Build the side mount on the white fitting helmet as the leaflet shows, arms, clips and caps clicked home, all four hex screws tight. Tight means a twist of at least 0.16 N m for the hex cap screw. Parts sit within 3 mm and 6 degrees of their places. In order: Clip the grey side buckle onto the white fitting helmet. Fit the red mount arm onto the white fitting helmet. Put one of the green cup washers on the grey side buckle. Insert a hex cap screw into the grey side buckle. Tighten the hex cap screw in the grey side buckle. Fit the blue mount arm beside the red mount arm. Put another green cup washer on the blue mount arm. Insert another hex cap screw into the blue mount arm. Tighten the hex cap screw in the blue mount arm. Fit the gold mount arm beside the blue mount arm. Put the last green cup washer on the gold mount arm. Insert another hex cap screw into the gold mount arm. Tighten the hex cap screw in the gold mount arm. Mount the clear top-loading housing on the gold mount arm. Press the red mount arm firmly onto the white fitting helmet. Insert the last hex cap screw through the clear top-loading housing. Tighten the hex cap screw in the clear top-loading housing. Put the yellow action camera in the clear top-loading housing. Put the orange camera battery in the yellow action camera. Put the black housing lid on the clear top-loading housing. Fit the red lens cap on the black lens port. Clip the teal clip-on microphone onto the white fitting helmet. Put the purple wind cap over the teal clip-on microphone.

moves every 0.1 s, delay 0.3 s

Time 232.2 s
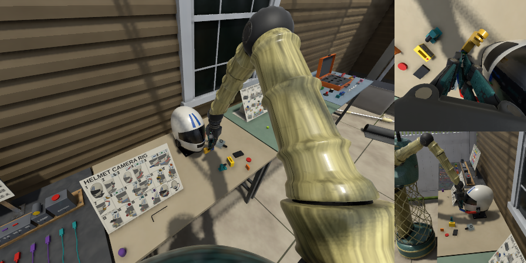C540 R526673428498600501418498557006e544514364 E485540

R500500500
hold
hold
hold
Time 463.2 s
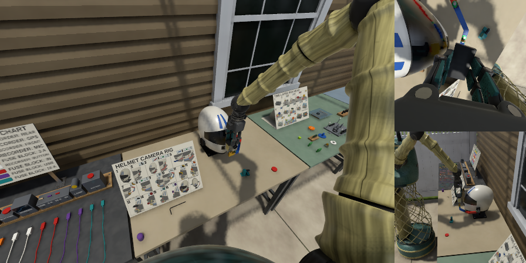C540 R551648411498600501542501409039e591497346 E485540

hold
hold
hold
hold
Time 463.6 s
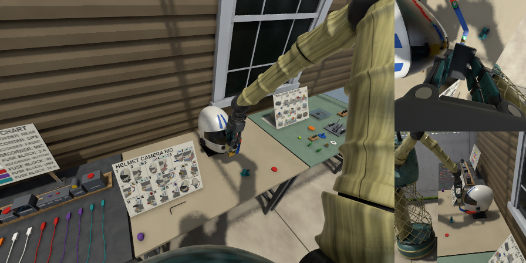C540 R551649412498600501542501409039e591497346 E485540

hold
R499501500
hold
R500501500
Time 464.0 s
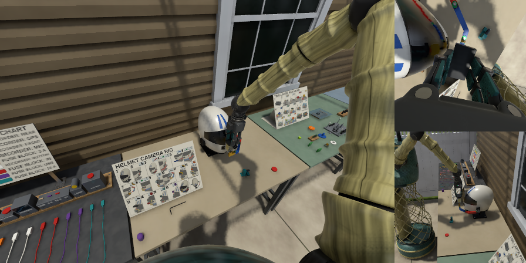C540 R551649412498600501542501409039e592497346 E485540

hold
R500500500
hold
R499500500
hold
R499500499
hold
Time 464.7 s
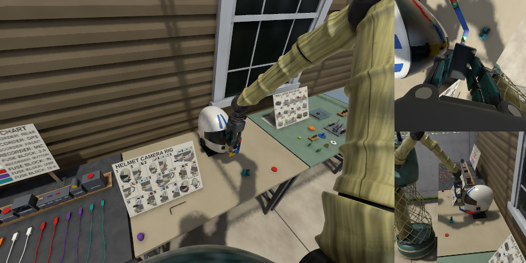C540 R551649412498600501542501409039e592498347 E485540

R500500499
hold
hold
R500500499
hold
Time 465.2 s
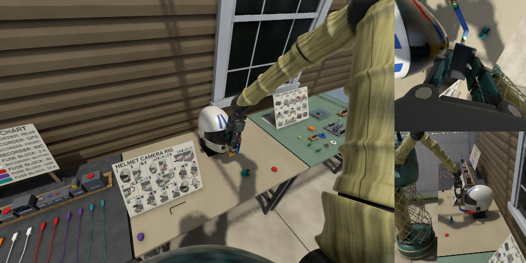C540 R551649412498600501542502409039e591497347 E485540

hold
R501500499
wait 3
R500501499
R500502499
R500504499
R500506500
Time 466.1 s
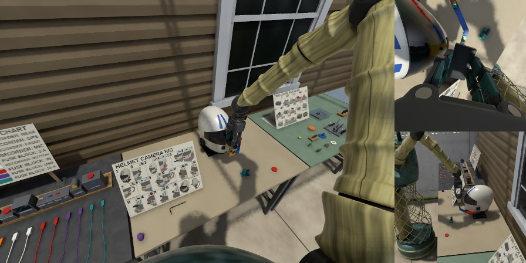C540 R552649411498600501542502409039e592498346 E485540

R500506500
R500506500
hold
hold
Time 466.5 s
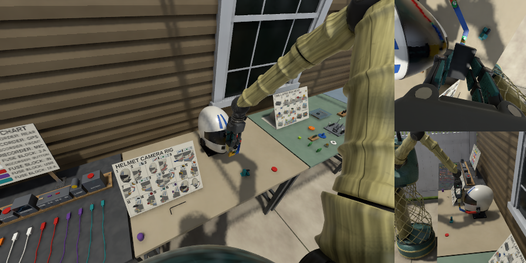C540 R551650412498600501542502409039e591498347 E485540

R500500500
R501495500
R501495499
hold
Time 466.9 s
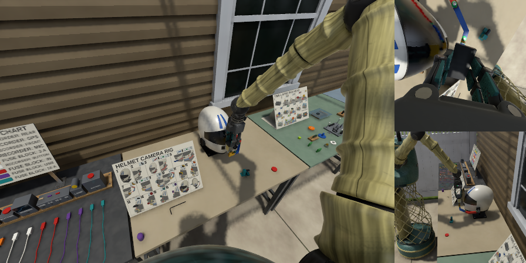C540 R551650412499600502542502409039e590498348 E485540

hold
hold
R499499499
R499501498500500500515
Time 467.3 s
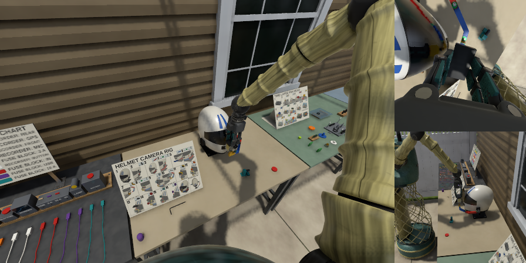C540 R551649411498600501542502409039e591497346 E485540

hold
hold
hold
hold
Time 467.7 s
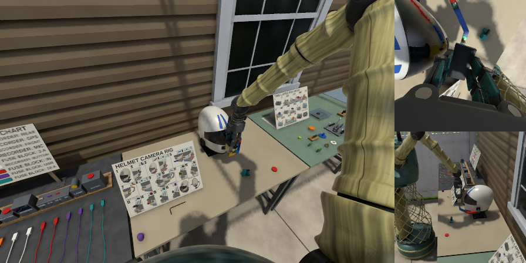C540 R552650412499600501542502409039e590497347 E485540

R500498500
R499496500
R499493500
R500490500
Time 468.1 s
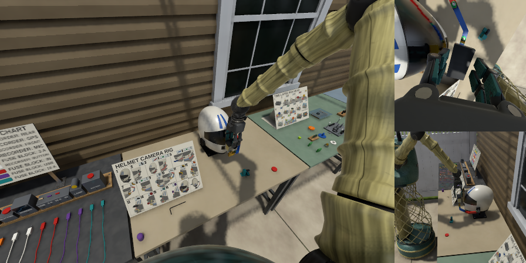C540 R551650411499600501542502409054e590497347 E485540

R505486501500501500500
R511483503499503501500
R522483505499507501500
R533485507499511501497
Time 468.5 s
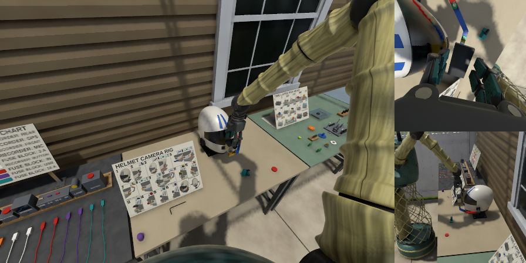C540 R552647411499600501542502409054e591496345 E485540

R543492508499514501500
R549502507499516500500
R550516504499516500500
R549528500500515500500
